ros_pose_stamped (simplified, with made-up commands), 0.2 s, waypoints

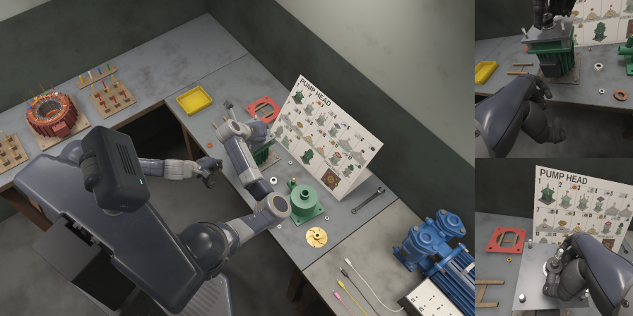R 626 20 170, 26 31 -91, 78 -62 1, 16, tips 18 25 106, 17 66 108, 6 45 63, -10 42 56, -22 41 52. L 416 41 90, 7 -37 -93, -98 -20 1, 24, tips 16 -19 106, 17 -74 108, 6 -43 74, -10 -40 66, -21 -40 59. Base. Camera -111 -495 1466, 40 33 -86, 59 -81 -3
right_pose: {position: {x: 0.6260, y: 0.0202, z: 0.1702}, orientation: {x: -0.881, y: -0.425, z: -0.189, w: 0.087}}
right_gripper: {position: 0.0157}
right_thumb: {thumb_x: 0.0175, thumb_y: 0.0247, thumb_z: 0.1062}
right_index: {index_x: 0.0173, index_y: 0.0664, index_z: 0.1077}
right_middle: {middle_x: 0.0062, middle_y: 0.0445, middle_z: 0.0631}
right_ring: {ring_x: -0.0097, ring_y: 0.0424, ring_z: 0.0563}
right_little: {little_x: -0.0218, little_y: 0.0415, little_z: 0.0515}
left_pose: {position: {x: 0.4157, y: 0.0413, z: 0.0898}, orientation: {x: 0.762, y: -0.618, z: 0.147, w: 0.124}}
left_gripper: {position: 0.0243}
left_thumb: {thumb_x: 0.0163, thumb_y: -0.0194, thumb_z: 0.1065}
left_index: {index_x: 0.0167, index_y: -0.0741, index_z: 0.1079}
left_middle: {middle_x: 0.0062, middle_y: -0.0433, middle_z: 0.0739}
left_ring: {ring_x: -0.0098, ring_y: -0.0404, ring_z: 0.0658}
left_little: {little_x: -0.0214, little_y: -0.0396, little_z: 0.0594}
base: {forward: 0.0000, left: 0.0000, turn_left: 0.000}

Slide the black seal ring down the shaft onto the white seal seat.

right_pose: {position: {x: 0.6261, y: 0.0201, z: 0.1702}, orientation: {x: -0.881, y: -0.425, z: -0.189, w: 0.087}}
right_gripper: {position: 0.0174}
right_thumb: {thumb_x: 0.0175, thumb_y: 0.0232, thumb_z: 0.1063}
right_index: {index_x: 0.0173, index_y: 0.0680, index_z: 0.1078}
right_middle: {middle_x: 0.0062, middle_y: 0.0445, middle_z: 0.0630}
right_ring: {ring_x: -0.0097, ring_y: 0.0426, ring_z: 0.0562}
right_little: {little_x: -0.0215, little_y: 0.0416, little_z: 0.0516}
left_pose: {position: {x: 0.4160, y: 0.0413, z: 0.0896}, orientation: {x: 0.762, y: -0.619, z: 0.147, w: 0.123}}
left_gripper: {position: 0.0248}
left_index: {index_x: 0.0161, index_y: -0.0745, index_z: 0.1082}
left_middle: {middle_x: 0.0062, middle_y: -0.0433, middle_z: 0.0740}
left_ring: {ring_x: -0.0098, ring_y: -0.0402, ring_z: 0.0653}
left_little: {little_x: -0.0211, little_y: -0.0395, little_z: 0.0587}
base: {forward: 0.0001, left: 0.0000, turn_left: 0.000}
